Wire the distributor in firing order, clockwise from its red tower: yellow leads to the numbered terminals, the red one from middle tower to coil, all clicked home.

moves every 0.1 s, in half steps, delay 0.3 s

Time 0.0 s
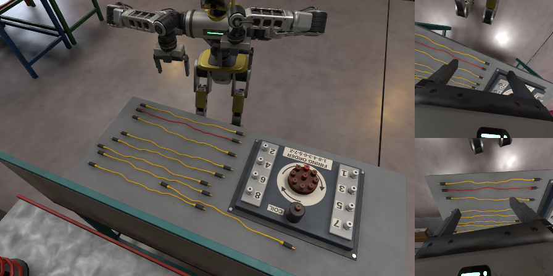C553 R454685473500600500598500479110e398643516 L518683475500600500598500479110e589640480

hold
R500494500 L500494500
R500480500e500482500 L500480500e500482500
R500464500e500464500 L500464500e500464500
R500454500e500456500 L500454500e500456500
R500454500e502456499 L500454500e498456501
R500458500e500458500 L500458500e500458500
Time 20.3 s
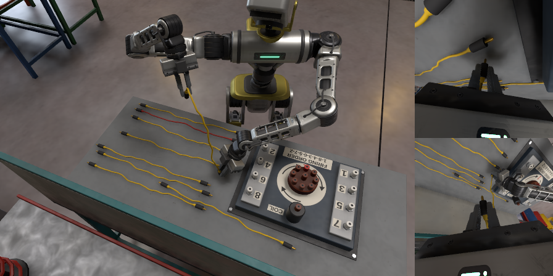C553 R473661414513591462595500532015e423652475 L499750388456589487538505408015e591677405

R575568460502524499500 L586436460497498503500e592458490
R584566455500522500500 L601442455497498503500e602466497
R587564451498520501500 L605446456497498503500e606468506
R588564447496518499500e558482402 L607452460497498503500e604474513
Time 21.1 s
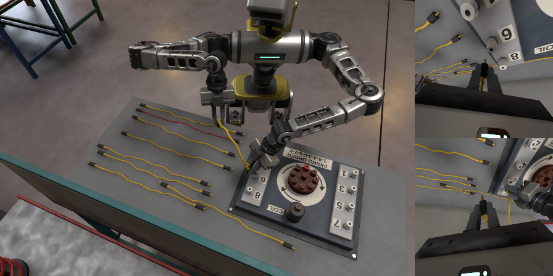C553 R504688398501592461600500503015e438644442 L532725374453587482540503408015e628661406

R580570443471512501500 L613464472496496501500e582488548
R566568452475510500500 L605466473496494501500
R548562462481508500500 L589474476497494503500
R530558475486506503500e545530472 L562500483497496503500
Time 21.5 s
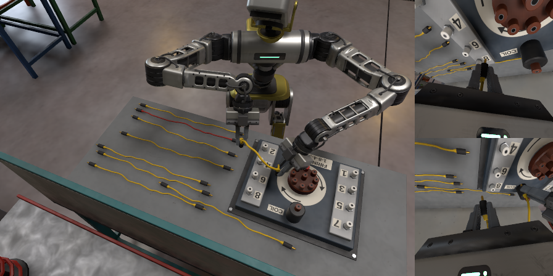C553 R524703385495584447600500492015e458649423 L557717368453586479542501409015e648659415

R516552486e532526483 L537528490499496503500
R506540494496500499500e516522492 L515538495
R499528498 L504532499
R500512500500500500500 L498518501
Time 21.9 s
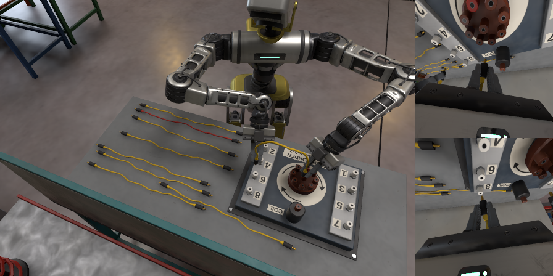C553 R533717378491577437599500487015e469656416 L574714363451584475545500411015e657661422

hold
L500500500
hold
hold
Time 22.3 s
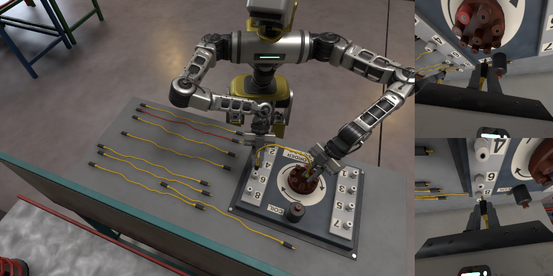C553 R534722378492576436599500487015e470658415 L575720363452584475546500411015e657663422

hold
hold
hold
hold
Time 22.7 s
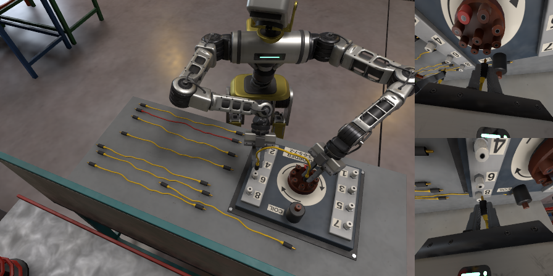C553 R534722378492576436599500487015e470658415 L575720363452584475546500411015e657663422

R498514501504500499500 L499510498497500505500
R497526499506500498500 L499522496498502511500
R497528499 L499526498499502509500
R500524500 L501524497
